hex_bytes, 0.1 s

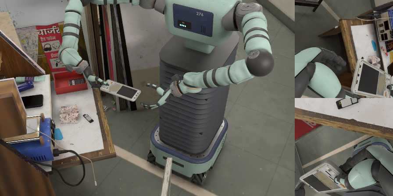R -186 896 1081, 92 -1 -40, 2 100 2, 0, tips 13 35 104, 18 42 105, 4 44 105. L -15 899 1020, -90 4 44, 26 -76 60, 65, tips 13 0 104, 18 -78 105, 3 -79 105. Camera 1034, -1 67 74, 100 1 0

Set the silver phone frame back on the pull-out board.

7DB8047E18119157FAFFF8008008008008008008008008007D180C7418008008002E3800800800800800800800800800
